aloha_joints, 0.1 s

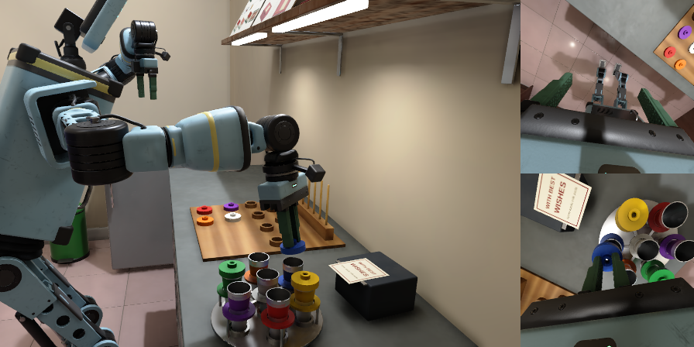R joints 123 101 -96 92 -101 87 -122, 335 -702 136, 8 -18 -98, -92 -38 -1, 17. L joints 131 30 -65 113 120 -113 93, 347 115 365, 0 0 -100, 0 -100 0, 110. Torso joints 437. Base. Camera -129 -1251 456, 56 79 -26, 82 -57 1
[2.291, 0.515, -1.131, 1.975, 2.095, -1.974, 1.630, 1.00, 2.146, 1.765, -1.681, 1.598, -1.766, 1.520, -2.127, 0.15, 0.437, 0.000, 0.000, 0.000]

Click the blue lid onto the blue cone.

[2.288, 0.516, -1.132, 1.975, 2.092, -1.973, 1.629, 1.00, 2.132, 1.782, -1.702, 1.604, -1.766, 1.486, -2.133, 0.00, 0.437, 0.000, 0.000, 0.000]
